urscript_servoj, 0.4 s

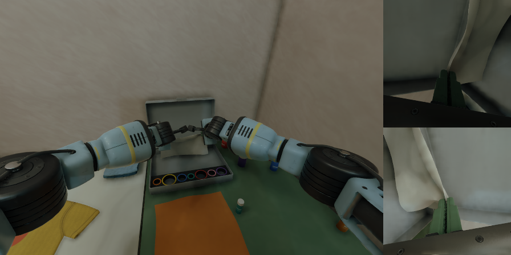R joints 117 18 -89 57 46 -45 -39, 827 -146 915, 82 7 -57, 57 6 82, 2. L joints 123 2 -104 50 48 -53 -16, 808 46 916, 82 6 -57, -57 -4 -82, 3. Torso joints 345. Base. Head -7 28. Camera 225 -11 1274, 88 -11 -47, -12 -99 0
servoj([2.0366, 0.3196, -1.5499, 0.9948, 0.8043, -0.7895, -0.6750]) # right
rq_move(250) # right
servoj([2.1511, 0.0351, -1.8160, 0.8697, 0.8345, -0.9238, -0.2853]) # left
rq_move(249) # left
set_torso([0.345])
set_base([0.000, 0.000, 0.0000])
set_head([-0.1245, 0.4845])

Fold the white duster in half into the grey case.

servoj([2.0104, 0.3303, -1.5465, 1.0204, 0.9175, -0.8817, -0.7477]) # right
rq_move(242) # right
servoj([2.1124, 0.0508, -1.7811, 0.9023, 0.9315, -0.9815, -0.3518]) # left
rq_move(244) # left
set_base([0.000, 0.000, 0.0002])
